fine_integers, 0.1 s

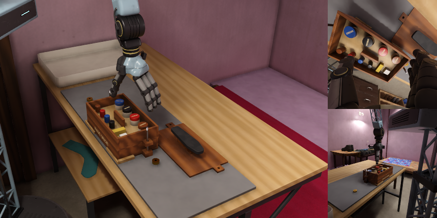R 533 202 190, 2 -1 -100, 96 -29 2, 152, tips 0 -92 176, 30 91 178, 0 90 178, -30 91 178. Camera 889 -1025 891, -16 85 -51, 98 20 2
53332,20194,19006,25119,18556,167,15230,0,-9160,17626,3034,9094,17756,0,9016,17791,-3034,9110,17775

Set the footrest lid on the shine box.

53243,20203,19389,24626,19208,171,15143,0,-8760,17526,3034,8494,17756,0,8416,17791,-3034,8510,17774
